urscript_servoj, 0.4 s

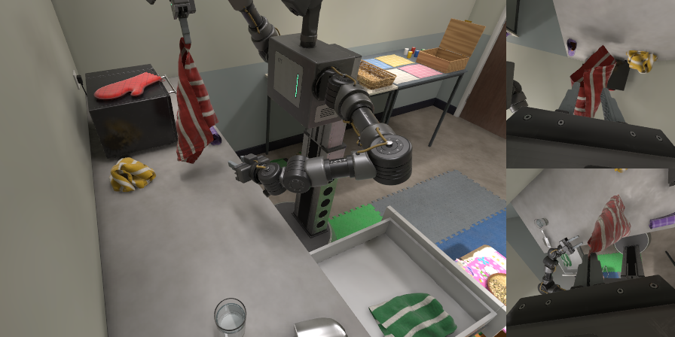R joints 146 -7 -126 49 -74 82 158, 526 5 1457, 0 38 -93, -11 -92 -37, 2. L joints 91 75 -110 115 -10 36 66, 466 254 1112, 16 -94 -30, 99 17 1, 40. Torso joints 808. Camera 766 1016 1739, -33 -70 -63, -91 43 0
servoj([2.5481, -0.1237, -2.2076, 0.8476, -1.2972, 1.4303, 2.7561]) # right
rq_move(251) # right
servoj([1.5925, 1.3071, -1.9284, 2.0082, -0.1805, 0.6246, 1.1526]) # left
rq_move(163) # left
set_torso([0.808])

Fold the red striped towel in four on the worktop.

servoj([2.5464, -0.1180, -2.2911, 0.8329, -1.2848, 1.4831, 2.8047]) # right
rq_move(253) # right
servoj([1.5513, 1.2659, -1.9576, 2.1931, -0.0419, 0.2618, 1.2264]) # left
